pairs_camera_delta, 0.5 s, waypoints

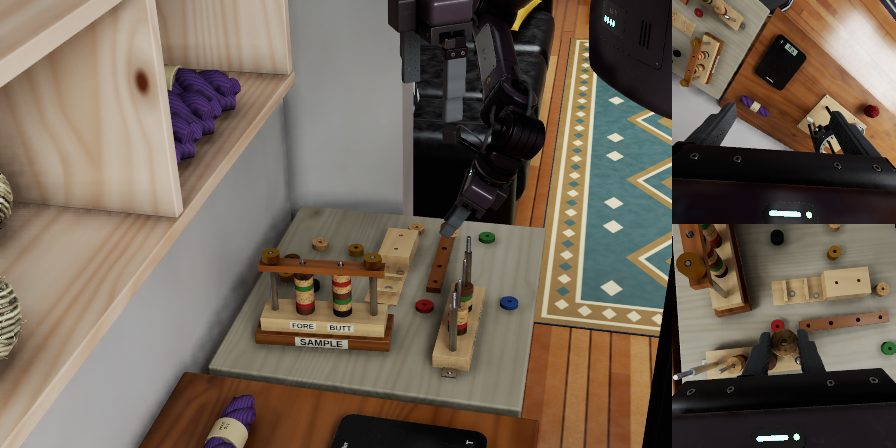R 193 0 1649, -44 66 61, 28 -54 79, 30. L 106 -150 1097, 4 86 50, 30 47 -83, 110. Base. Camera 1014, -4 -86 -50

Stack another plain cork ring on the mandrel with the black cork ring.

R: position x=+24 y=+29 z=-28 rotation rx=-3.4 ry=-1.6 rz=-0.3 grip=-10 | L: position x=+0 y=+1 z=-1 rotation rx=+0.1 ry=+0.0 rz=+0.0 | base forward=+0 left=+0 turn_left=+0.0
